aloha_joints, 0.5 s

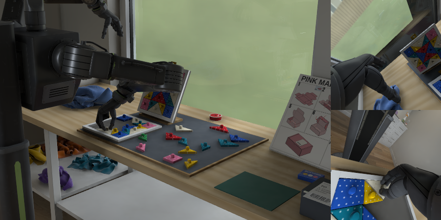R joints 75 23 -100 101 110 -64 -76, 336 19 39, 0 0 -100, -82 58 1, 11, tips 13 27 105, 20 49 106, 5 53 105, -9 35 48, -18 35 44. L joints 139 50 -121 108 91 -68 56, 529 210 364, 0 0 -100, -100 0 0, 81, tips 13 10 103, 18 -89 104, 3 -90 105, -11 -90 102, -24 -88 86. Torso joints 671. Base. Camera -681 -1322 624, 68 68 -29, 71 -71 0
[2.431, 0.870, -2.104, 1.889, 1.590, -1.179, 0.978, 1.00, 0.013, 0.010, 0.103, 0.018, -0.089, 0.104, 0.003, -0.090, 0.105, -0.011, -0.090, 0.102, -0.024, -0.088, 0.086, 1.305, 0.398, -1.749, 1.768, 1.912, -1.112, -1.323, 0.14, 0.013, 0.027, 0.105, 0.020, 0.049, 0.106, 0.005, 0.053, 0.105, -0.009, 0.035, 0.048, -0.018, 0.035, 0.044, 0.671, 0.000, 0.000, 0.000]

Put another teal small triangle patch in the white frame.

[2.431, 0.871, -2.104, 1.890, 1.590, -1.179, 0.979, 1.00, 0.013, 0.010, 0.103, 0.018, -0.089, 0.104, 0.003, -0.090, 0.105, -0.011, -0.090, 0.102, -0.024, -0.088, 0.086, 1.318, 0.403, -1.739, 1.782, 1.921, -1.122, -1.311, 0.26, 0.012, 0.023, 0.105, 0.020, 0.056, 0.106, 0.005, 0.057, 0.105, -0.009, 0.035, 0.053, -0.018, 0.033, 0.047, 0.671, 0.000, 0.000, 0.000]
